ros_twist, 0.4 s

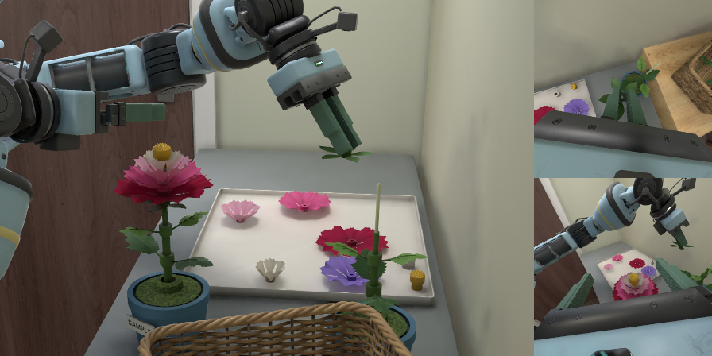R 418 -35 351, 43 88 -21, 90 -42 10, 110. L 696 52 294, 54 -28 -80, -46 -89 0, 14. Camera 741 -951 619, -14 93 -35, 99 15 0

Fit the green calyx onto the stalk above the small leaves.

right_twist: {linear: {x: 0.000, y: 0.000, z: 0.000}, angular: {x: 0.00, y: 0.00, z: 0.00}}
right_gripper: {position: 0.110}
left_twist: {linear: {x: 0.081, y: -0.175, z: 0.041}, angular: {x: 0.00, y: 0.00, z: 0.00}}
left_gripper: {position: 0.010}
